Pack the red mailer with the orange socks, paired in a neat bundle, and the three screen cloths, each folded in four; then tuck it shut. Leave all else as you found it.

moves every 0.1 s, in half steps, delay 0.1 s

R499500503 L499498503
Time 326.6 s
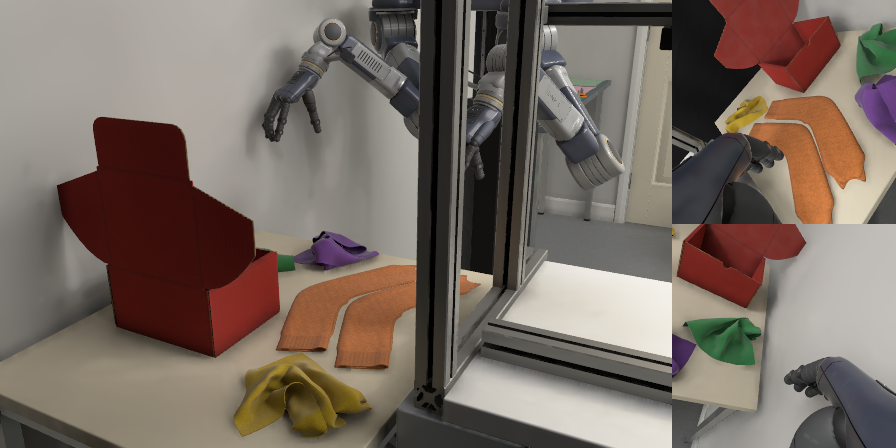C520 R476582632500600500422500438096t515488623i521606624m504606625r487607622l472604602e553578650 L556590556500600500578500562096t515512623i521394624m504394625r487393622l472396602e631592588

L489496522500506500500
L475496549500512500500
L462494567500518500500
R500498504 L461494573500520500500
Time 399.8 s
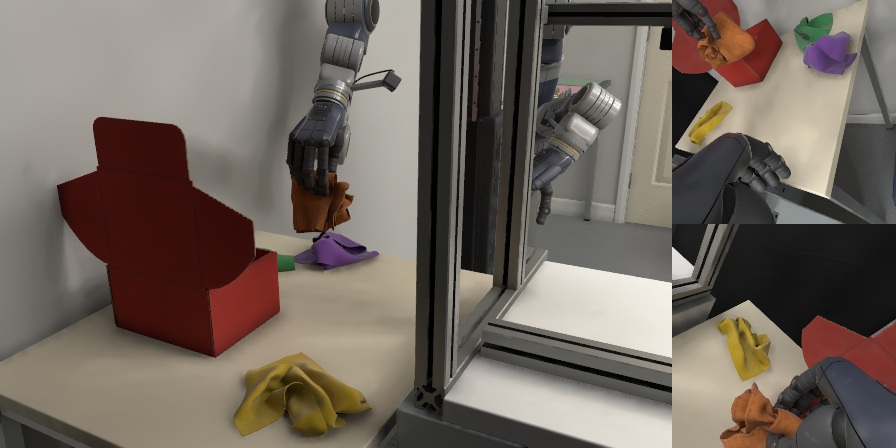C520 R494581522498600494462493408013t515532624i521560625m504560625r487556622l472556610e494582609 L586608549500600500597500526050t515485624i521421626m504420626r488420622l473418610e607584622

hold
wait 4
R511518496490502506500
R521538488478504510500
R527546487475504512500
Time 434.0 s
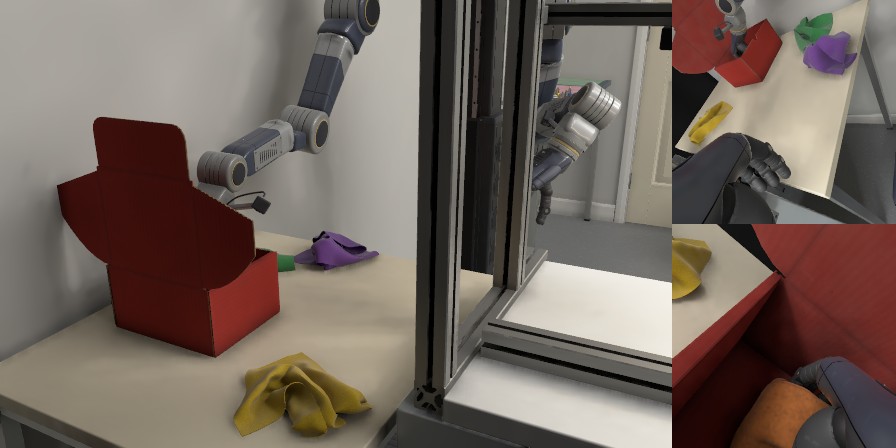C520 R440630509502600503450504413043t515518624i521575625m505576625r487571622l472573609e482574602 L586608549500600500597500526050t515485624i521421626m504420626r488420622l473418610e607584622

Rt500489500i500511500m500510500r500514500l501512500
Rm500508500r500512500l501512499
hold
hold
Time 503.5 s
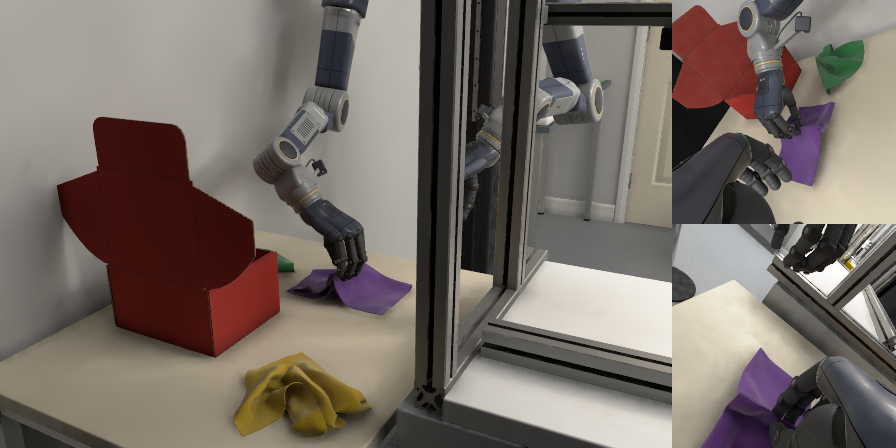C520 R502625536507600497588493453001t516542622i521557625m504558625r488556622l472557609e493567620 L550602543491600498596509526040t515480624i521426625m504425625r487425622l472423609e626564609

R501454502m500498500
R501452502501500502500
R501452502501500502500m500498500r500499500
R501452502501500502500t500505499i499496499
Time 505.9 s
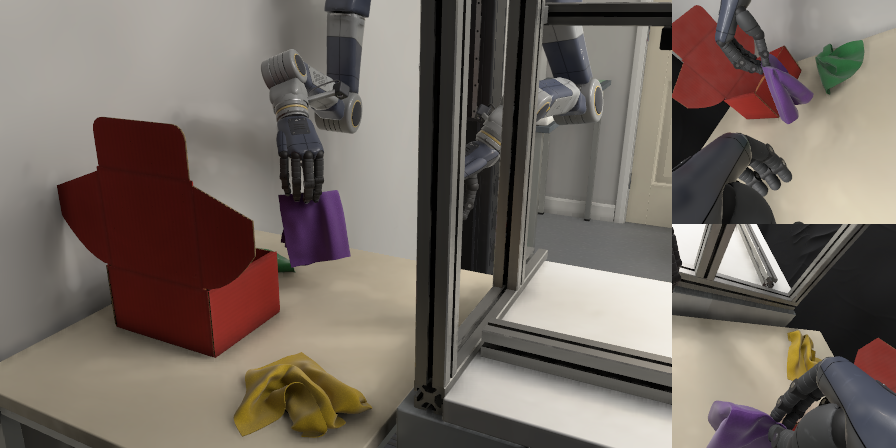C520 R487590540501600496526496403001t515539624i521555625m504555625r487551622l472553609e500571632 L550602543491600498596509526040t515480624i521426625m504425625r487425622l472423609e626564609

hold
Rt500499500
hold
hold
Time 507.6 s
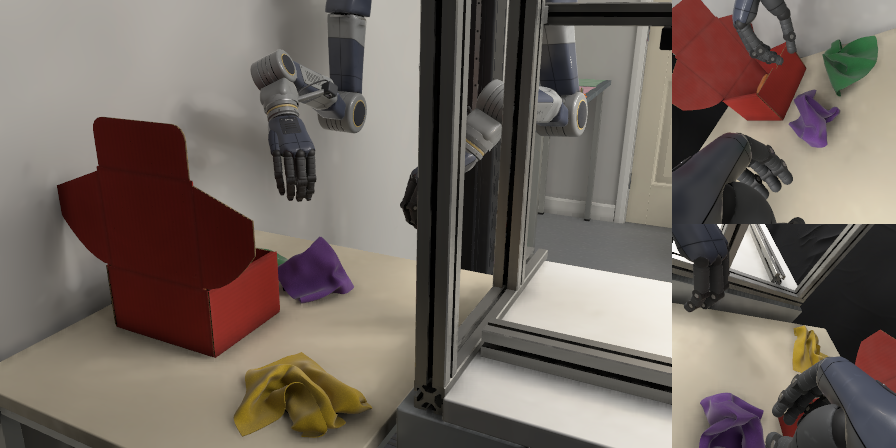C520 R483591549501600498531498405016t515532625i521562625m504562626r487563622l473565609e503571636 L538603537494600499596506527032t515476624i521429625m504428625r487431622l472429609e614570600

R478506551503492501500t500492500i500508500m500507500r500507500l500508500 L440504472501498497500t500497500i500505500m500505500r500504500l501504500
R477506549503492501500t500498500i500502500m500502500r500502500l500502500 L440504472501498497500t500497500i500505500m500505500r500505500l500506500
R479504544503490501500t500491500i500508500m500508500r500508500l500508500 L440506474500496496500t500497500i500505500m500505500r500504500
R482504538503490501500 L442510478500496496500t500497500i500505500m500505500r500503500l500503500
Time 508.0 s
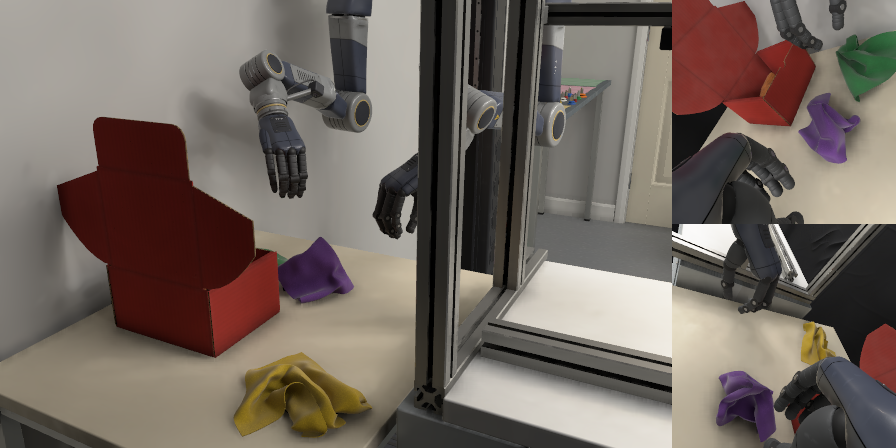C520 R477593560500600499538499407028t515526625i521569625m504568626r487569622l472571609e505572640 L525604531498600500596502529021t515471624i521435625m504434625r487436622l473434609e600572592

R488504527 L443518484500498496500t500497500m500504500
R495502519 L442524491502500495500t500499500i500501500m500501500r500501500l500501500
R497500511 L443530497502500495500t500494498i500503499m500501499
L444534499502500495500t499500500i500501500m500501500r500501500l500501500
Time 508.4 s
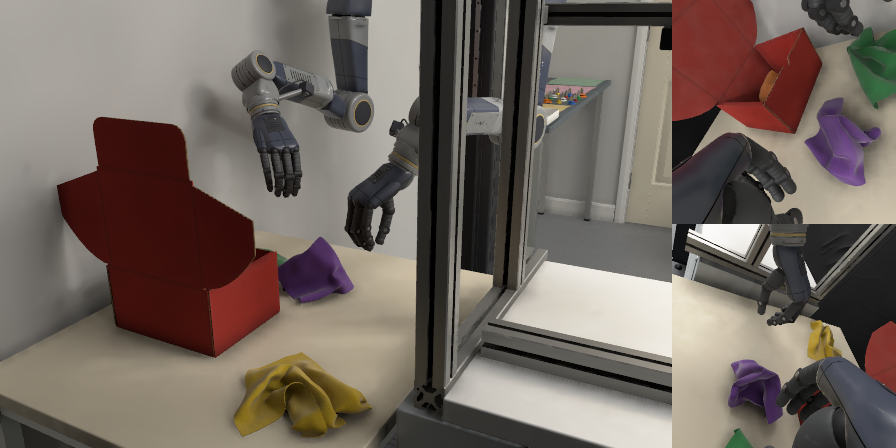C520 R474594566500600500542500409040t515519625i521574625m504574626r487575622l472576609e506572641 L512608527502600501595497531013t515468624i521440625m504439625r487439622l472437609e589571586

L443538500502500495500t500497500i500502500
L444538502500500496500t500501501r500501500l500501500
R503498501 L449536503500500496500t500499500
L456534504502500495500t500495498i500503499m500502499
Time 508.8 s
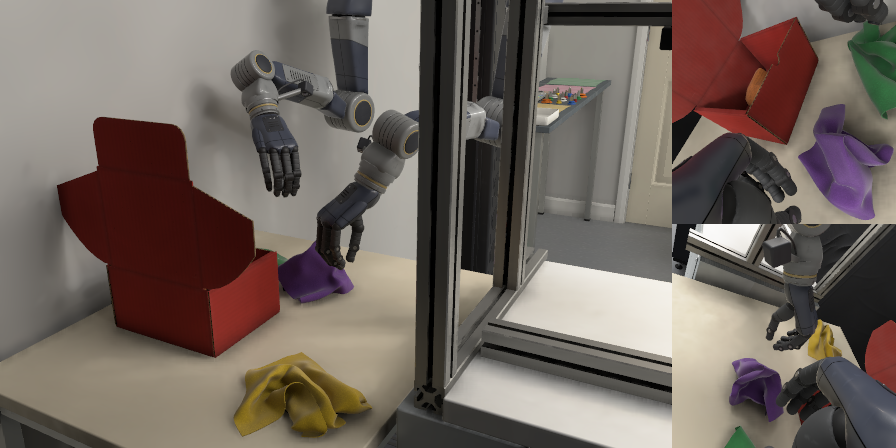C520 R474594566500600500542500409040t515519625i521574625m504574626r487575622l472576609e506572641 L499616526507600503595492531009t515465624i521442625m504440625r487440622l472438609e579568582

L468532504t500499500i500501500m500501500
L480530505t500496499i500502499
L491528505t501495499i500502499m500501500
L497526506498500501500i500503499
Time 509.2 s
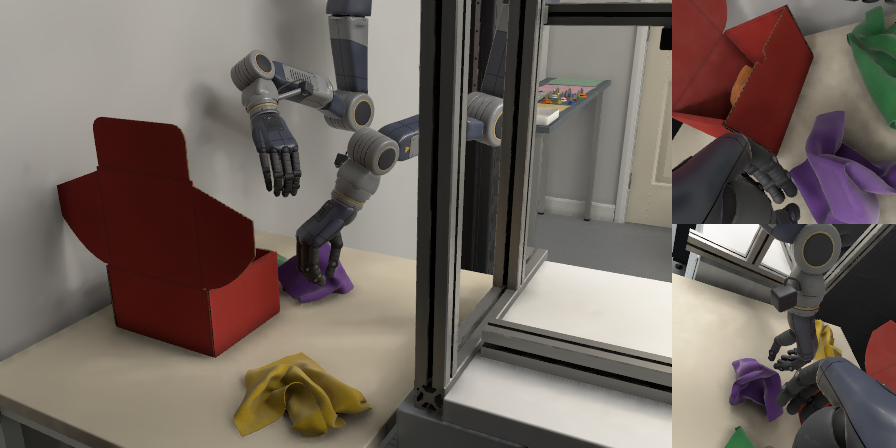C520 R474594566500600500542500409040t515519625i521574625m504574626r487575622l472576609e506572641 L492624527510599504595489531005t515463623i521444625m504441625r487441622l472439609e573566579

L499528507
L499528507t499506502i500496501m500500501
L498516505t499506502
hold
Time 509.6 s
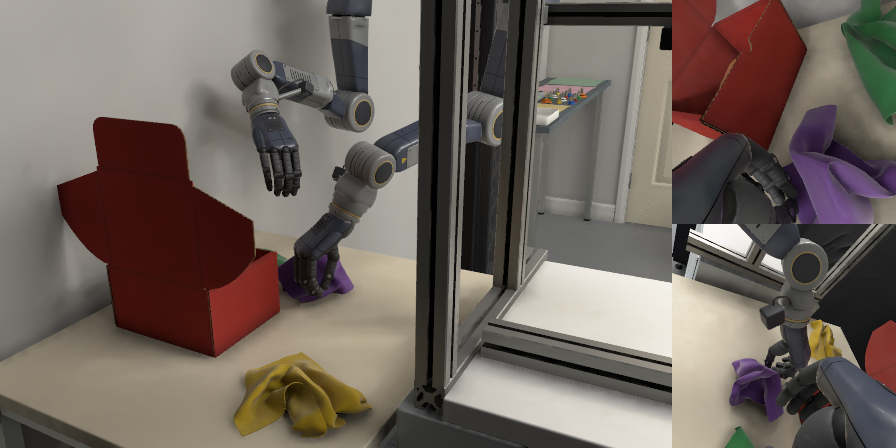C520 R474594566500600500542500409040t515519625i521574625m504574626r487575622l472576609e506572641 L491630528510599503595490531001t516460623i521445624m504442625r487441622l472439609e572566579

Li500499501
Lm500500499
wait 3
L504498500
hold
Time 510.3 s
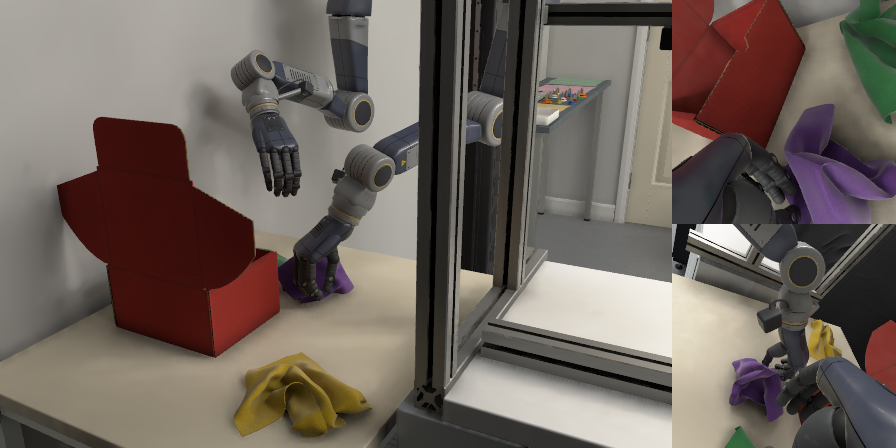C520 R474594566500600500542500409040t515519625i521574625m504574626r487575622l472576609e506572641 L490631528510599503595490531007t515464624i521442626m504442625r487441622l472439609e572566579

hold
hold
L501504502
L500508504
L501508506
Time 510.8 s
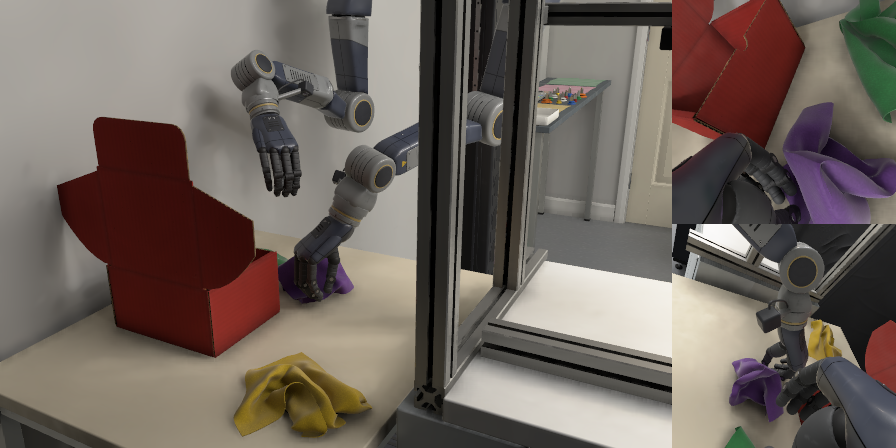C520 R474594566500600500542500409040t515519625i521574625m504574626r487575622l472576609e506572641 L491631528510599503595490531007t515464624i521442626m504442625r487441622l472439609e572566579

L501506506
L500508504
L500508504
hold
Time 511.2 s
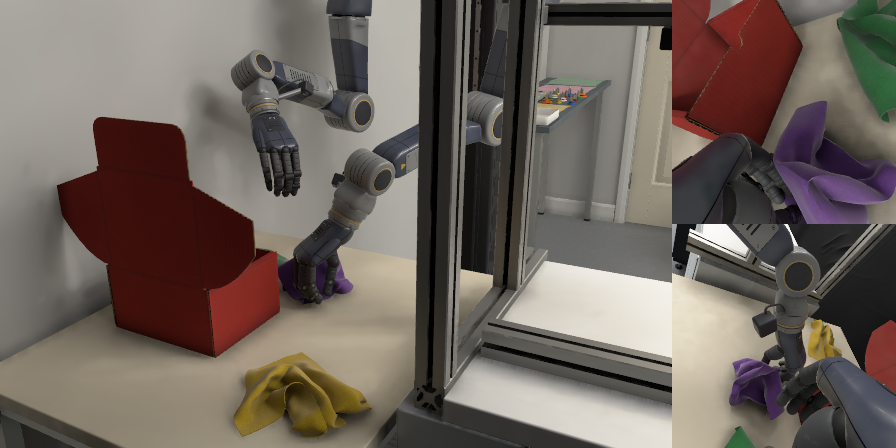C520 R474594566500600500542500409040t515519625i521574625m504574626r487575622l472576609e506572641 L490633529509600503595490531007t515464624i521443625m504442625r487441622l472439609e572566579

L505506504
L514506501i500497500
L522506499
L528506496
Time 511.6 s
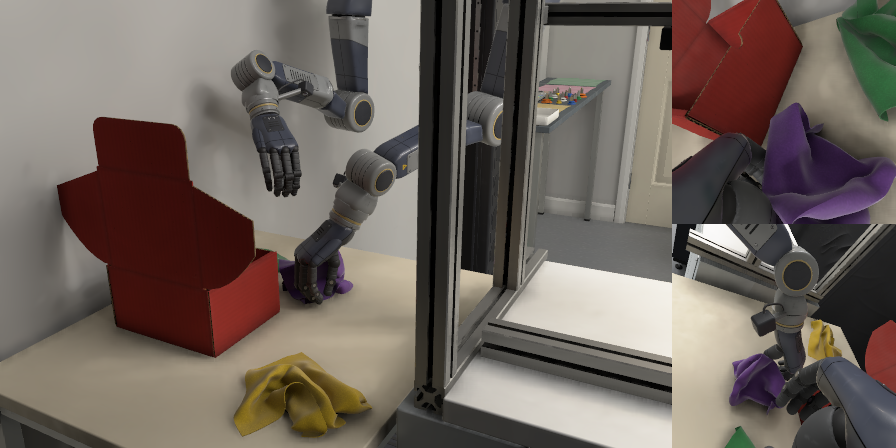C520 R474594566500600500542500409040t515519625i521574625m504574626r487575622l472576609e506572641 L491633529509600503595491531007t515464624i521443625m504442625r487441622l472439609e573566579

L529506495i500497501
L529506495
L529506495
L531506494501498497500i500497501
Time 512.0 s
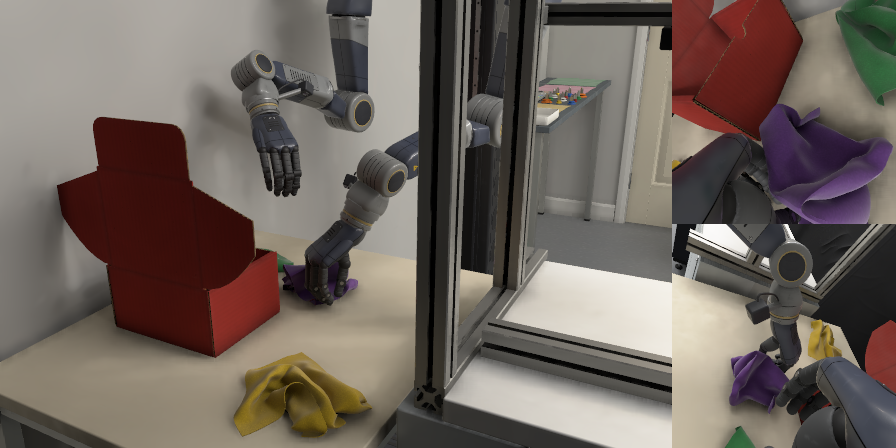C520 R474594567500600500542500409040t515519625i521574625m504574626r487575622l472576609e506572641 L496633528509600503595491531007t515464624i521442625m504442625r487441622l472439609e576567580

L533506493501496497500i500497502
L534506495501494497500
L534506495501494497500
L534508495501494497500i501498501
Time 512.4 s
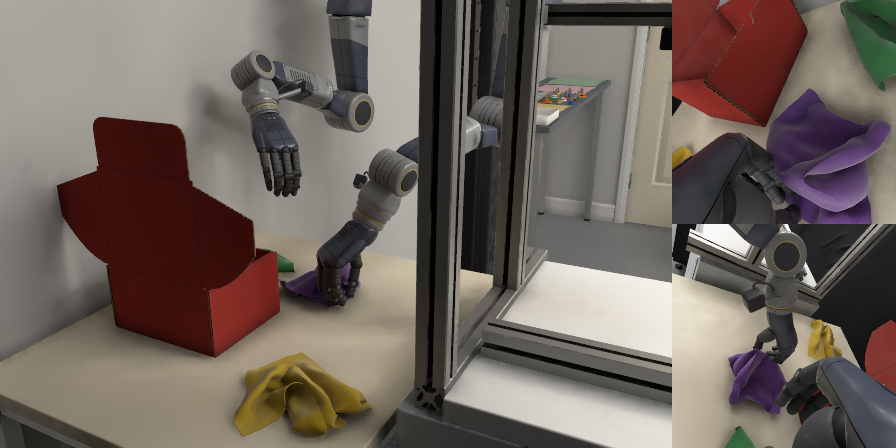C520 R474594567500600500542500409040t515519625i521574625m504574626r487575622l472576609e506572641 L501632526509600503594490534008t515464624i521441626m504442625r487441622l472439609e579568581

L534508495500494500500
L536508496502494499500i500499500
L536510496501494497500
L534508495
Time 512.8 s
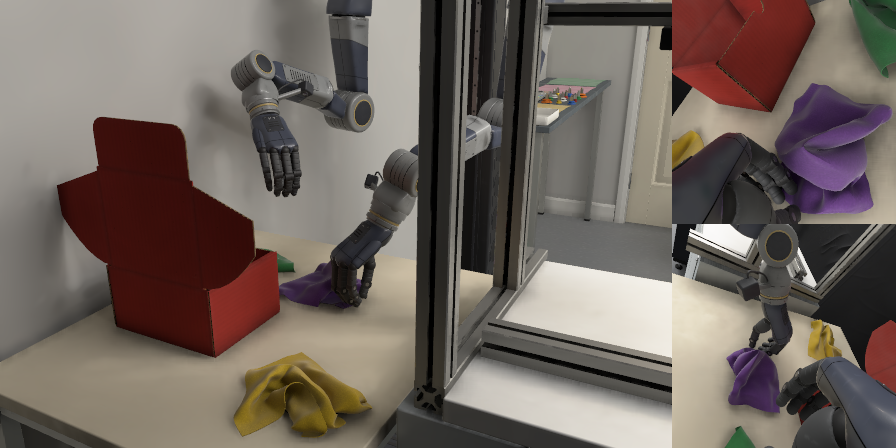C520 R474594567500600500542500409040t515519625i521574625m504574626r487575622l472576609e506572641 L507633525508600504592491538008t515464624i521441626m504442625r487441622l472439609e583570583

L534508495501496497500
L534508495501494497500
L534508495501494497500
L524508498
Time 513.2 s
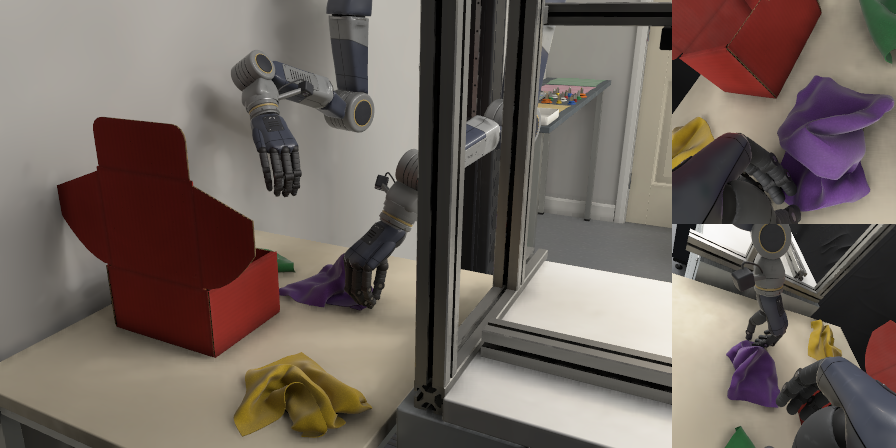C520 R474594566500600500542500409040t515519625i521574625m504574626r487575622l472576609e506572641 L513633523509600504591490541007t515464624i521442625m504442625r487441622l472439609e587570584

hold
hold
hold
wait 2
R510518485499490498500t500502500i500498500m500498500r500498500l500498500
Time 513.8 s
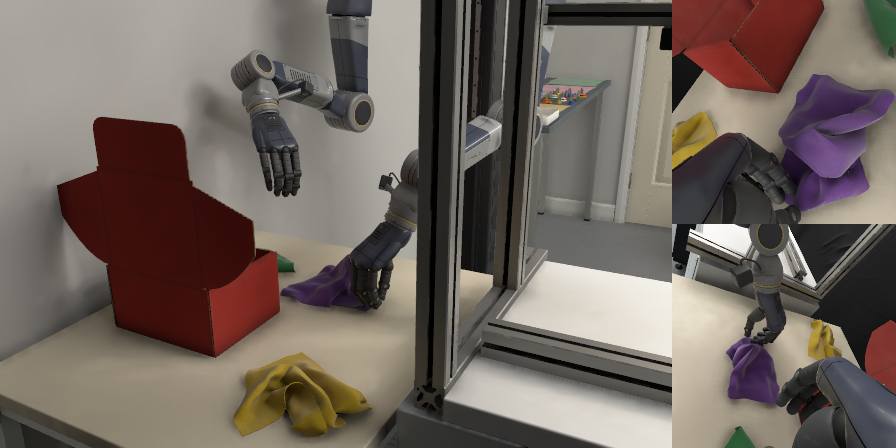C520 R474594566500600500542500409040t515519625i521574625m504574626r487575622l472576609e506572641 L515633523509600504590490542007t515464624i521442625m504442625r487441622l472439609e588571585

R519538469499480498500t500505500i500496500m500496500r500495500l500497500
R521546460497476499500t500506500i500498500m500499500r500496500l500496500
R521544460496476497500t501510498i500497499m500498499r500495500l500495500
R521544463496478497500t500501500i500499500m500499500
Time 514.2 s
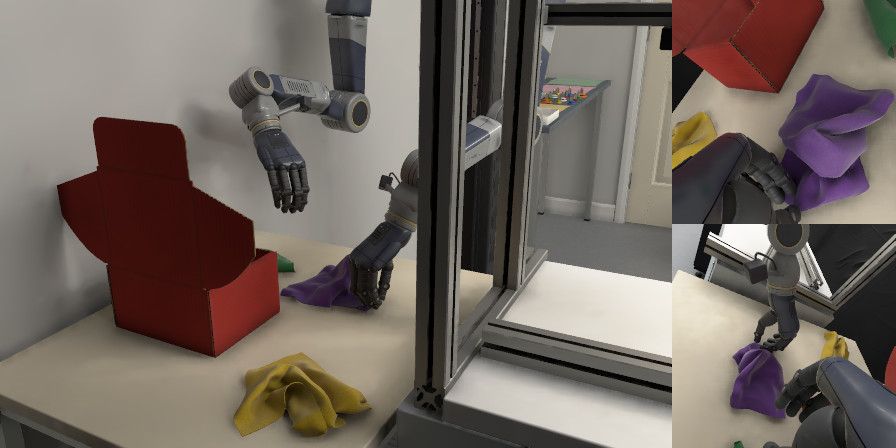C520 R477602560502600499554498416032t515524625i521571625m504572626r487570622l472573609e504572639 L515633523509600504590490542007t515464624i521442625m504442625r487441622l472439609e588571585

R522544465497478499500t500503500i500497500m500497500r500496500l500495500
R523544464497478499500t500500501i500499500m500497500r500497500
R522544462497478499500t500504500i500496500m500495500r500495500l500495500
R521544463496476497500t500504500i500496500m500495500
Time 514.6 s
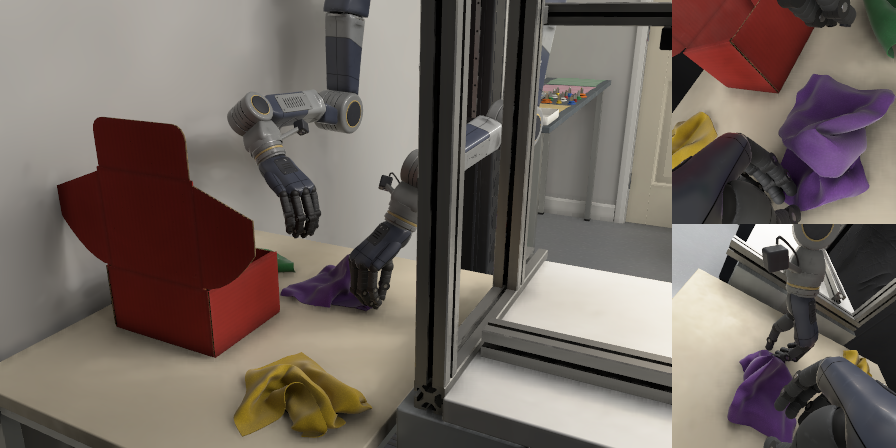C520 R482612552503600498568496427026t515528624i521568625m504568625r487566622l472568609e500571634 L515633523509600504590490542007t515464624i521442625m504442625r487441622l472439609e588571585

R520544466496478497500t500504500m500495500
R517540472497486499500i500496500m500496500
R513534481498494501500t500502500i500499500m500499500r500499500l500499500
R508532486498498501500t500507498i500497499m500498499
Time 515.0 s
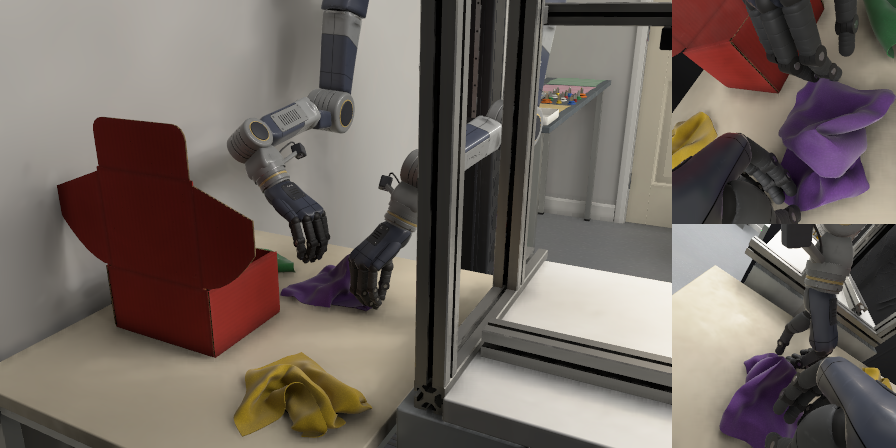C520 R485621545505600497577494436016t515532624i521564625m504563625r487562622l472565609e495569628 L514633523509600504590490542007t515464624i521442625m504442625r487441622l472439609e588571585

R508532486500498500500t500501500i500501500m500499500r500499500l500498500
R509532483500496500500t500503499i500498500r500499500
R507530484t500498501i500499501m500499501e485494486
R505522493t500501500i501500500m500499500 Li500497500
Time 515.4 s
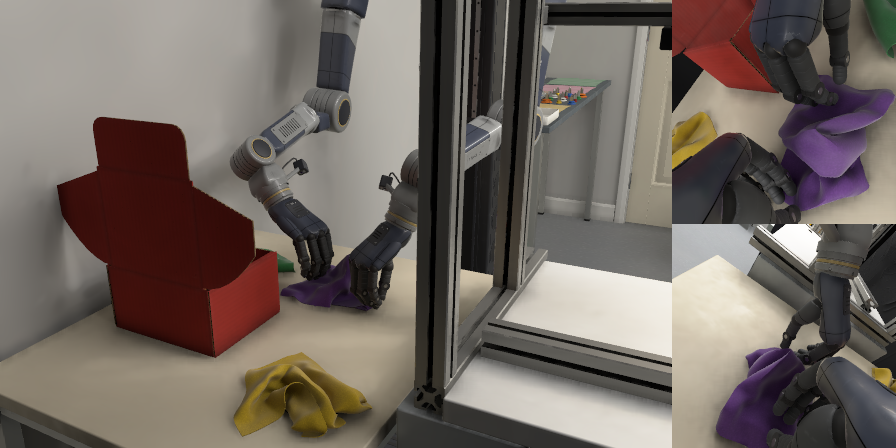C520 R487629541505600497579494438012t515535624i521563625m504562625r487561622l472563609e494568624 L515633523509600504590490542007t515464624i521442625m504442625r487441622l472439609e588571585

R502514499498500501500t500505499i500498499m500498499r500496500l500497500
R503510501t500499500i500498500m500499500r500499500l500501500 L506506503i500497501
R503510501r500501500l500501500
R503508501
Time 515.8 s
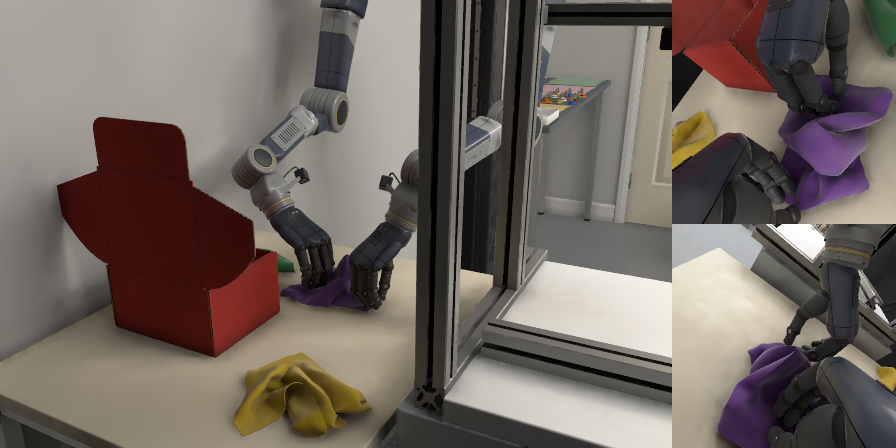C520 R487632540505600497579494438009t515536624i521561625m504560625r487559622l472562609e493568624 L515633523509600505590490542008t515464624i521441625m504442625r487441622l472439609e588571585

R501508502r500501500 L507506501500498500500
R501506502t500498501m500501500 L511506496500494500500
L519506489499490498500
L522506485499490498500
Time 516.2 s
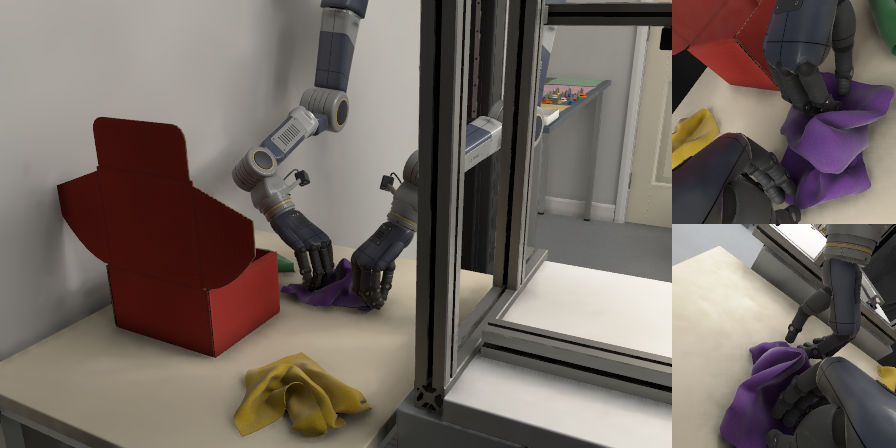C520 R488633540505600496579494438010t515534624i521560625m504560625r487561622l472563609e492567623 L516633522508600505589491544008t515464624i521441625m504442625r487441622l472439609e588571585

Ri500501500 L522506485501488497500
Rt499498500 L522506485502488499500i500498501
L523506485500488500500
Rt499497500 L523506485499488498500
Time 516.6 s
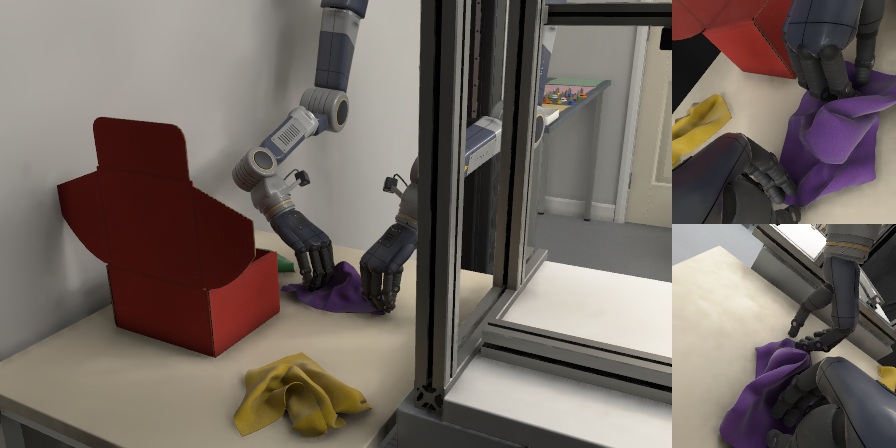C520 R488633540505600496579494438011t515534624i521560625m504560625r487561622l472563609e492567623 L519633519507600505585491552007t515464624i521442625m504442625r487441622l472439609e589571586

Rm499502501 L522506485499488498500
L521506484500488500500
L522506485500488500500
Ri500501501 L522506485501488497500
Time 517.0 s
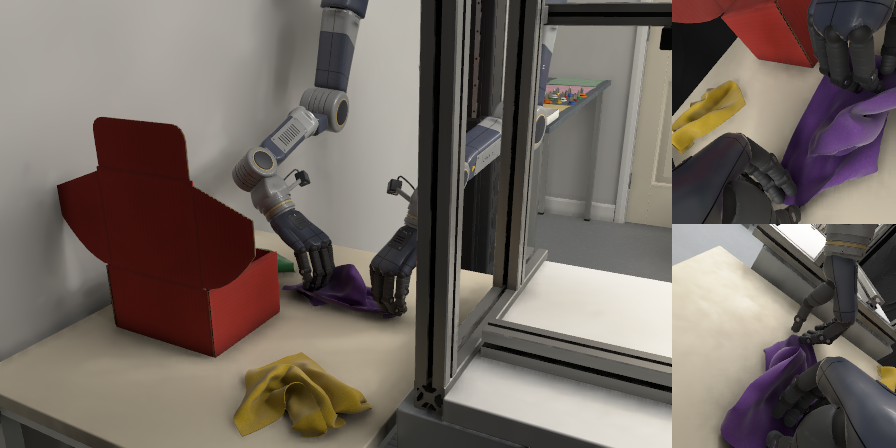C520 R488633540505600496579494438012t515533624i521560625m504560625r487561622l472563609e492567623 L523633515506600505580492559007t515464624i521442625m504442625r487441622l472439609e590571586

Rt500498501m500502501 L523506485501488497500
L523506485499488498500
Rt500498501 L525506484499488498500
L525506484500486500500
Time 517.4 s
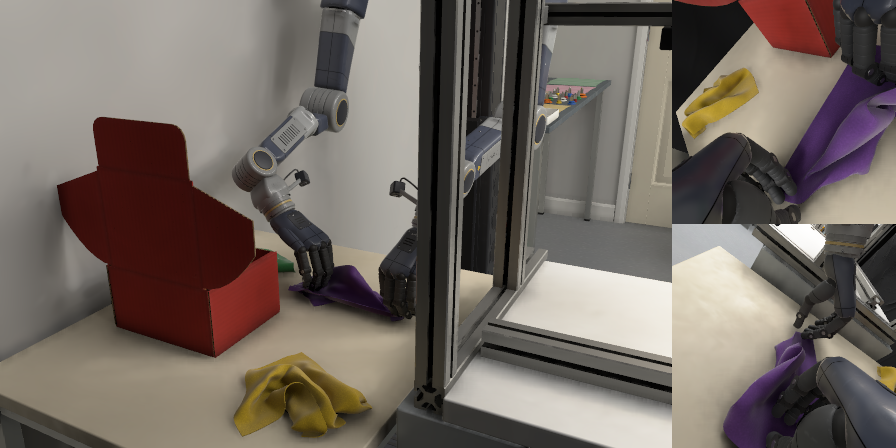C520 R488633540505600496579494438014t515533625i521561626m504562626r487561622l472563609e492567623 L526633512506600506575492565008t515464624i521441626m504442625r487441622l472439609e591571586

Rm500499500 L525506484500488500500
L517506490499492498500
Rt500501500i500499499m500497500
Ri500498499
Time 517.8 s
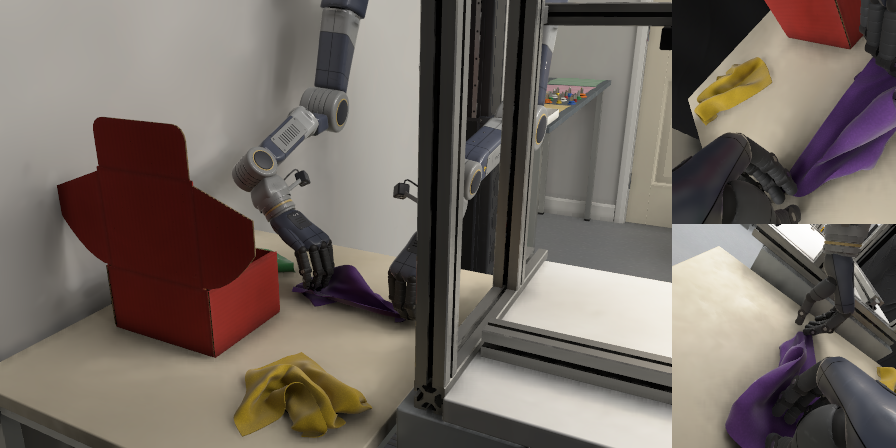C520 R488633540505600496579494439016t515531625i521562626m504563626r487561622l472563609e492567623 L529633510505600506571492570008t515464624i521441626m504442625r487441622l472439609e591571587

Rm501496499
Rt500501499
L507504501i499499500
Rm500496499 L508494502
Rm500495499 L509484504498500501500
L504476507497500504500
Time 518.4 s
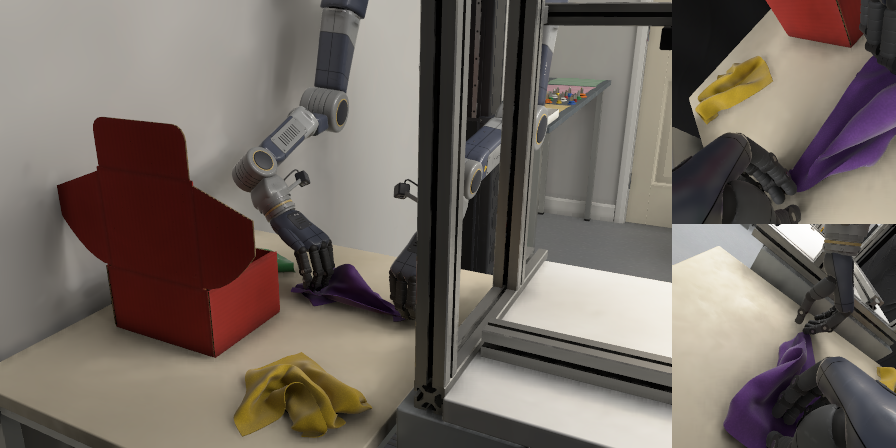C520 R488633540505600496579494439012t515533624i521560625m504561625r487561622l472563609e492567623 L530632510506600506570492571008t515464624i521441626m504442625r487441622l472439609e592572587

Ri501499500 L503474514497500502500i500501499
L492480534
Rm499500500 L480490555498500501500i501501500
Ri500501500m499501500 L473494566
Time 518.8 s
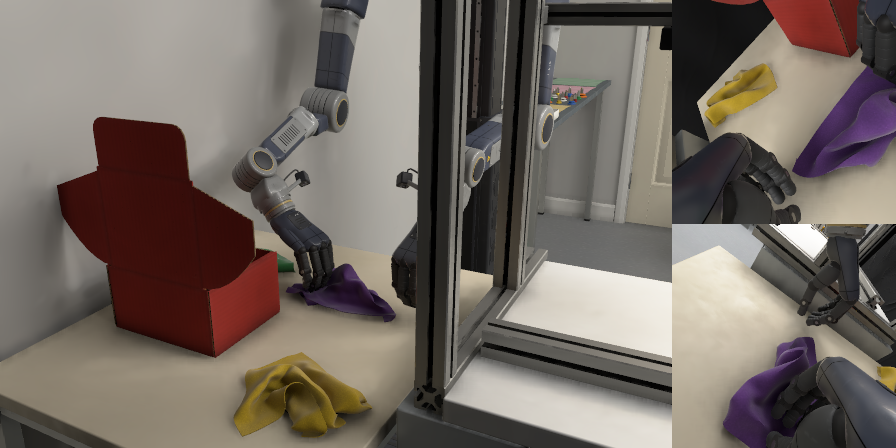C520 R488633540505600496579494438011t515533624i522559625m504558625r487561622l472563609e492568623 L530628514504600504571495571008t515464624i520441625m504442625r487441622l472439609e596572590

L475494565
Rm500501500 L474502544
Ri500501500m500502500 L472512520
Rm500502501 L473516509
